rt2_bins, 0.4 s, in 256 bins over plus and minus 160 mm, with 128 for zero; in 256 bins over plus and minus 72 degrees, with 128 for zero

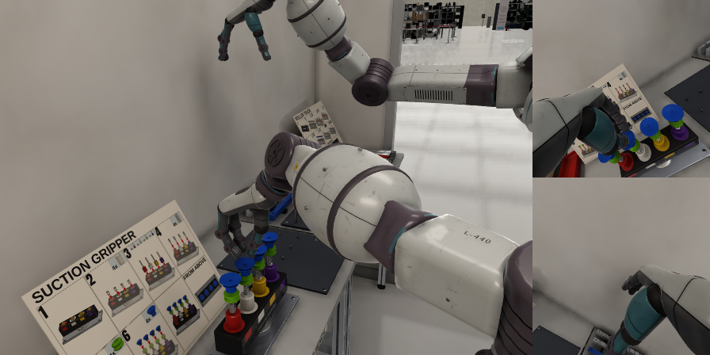R 834 -53 584, 1 0 -100, 100 0 1, 119, tips 21 -14 152, 30 130 154, 6 130 155. L 624 389 228, 3 0 -100, -100 0 -3, 4, tips 22 -46 153, 34 -70 155, 9 -71 154. Base. Camera 262 1032 670, 40 -84 -36, -91 -42 -4

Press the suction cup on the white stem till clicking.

0 128 128 128 128 128 128 0 128 128 128 128 128 128 128 128 128 128 130 112 128 128 128 247 128 128 128 128 128 128 128 128 128 128 128 128
